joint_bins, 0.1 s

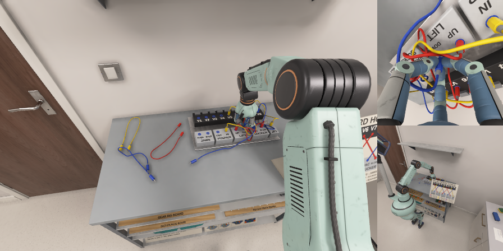R joints 8 37 81 -12 53 -21, 563 -129 942, 1 -19 -98, 94 34 -6, 8, tips 0 -12 147, 9 6 146, -11 7 146. Torso joints 274. Base. Camera 52 202 1523, 67 -7 -74, -10 -99 0

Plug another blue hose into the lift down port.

129 127 129 131 127 100 0 128 128 128 128 128 128 128 128 128 128 128 128 128
